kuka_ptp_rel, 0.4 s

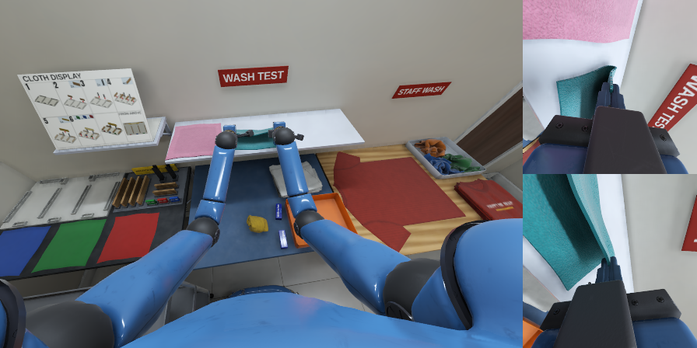R joints -8 32 87 -10 -61 -80, 786 -152 1221, 85 -3 -52, 52 -2 85, 3. L joints -16 35 81 -13 -59 103, 788 57 1219, 85 -5 -52, 52 -3 85, 6. Torso joints 842. Base. Head -6 52. Camera 105 -8 1761, 61 -7 -79, -11 -99 0

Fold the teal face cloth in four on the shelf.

R: PTP_REL {A1 -0.40, A2 -2.24, A3 1.84, A4 -1.21, A5 1.77, A6 0.98}
R: GRIP(0.0)
L: PTP_REL {A1 -0.13, A2 -1.97, A3 1.65, A4 -0.50, A5 1.71, A6 0.45}
L: GRIP(0.0)
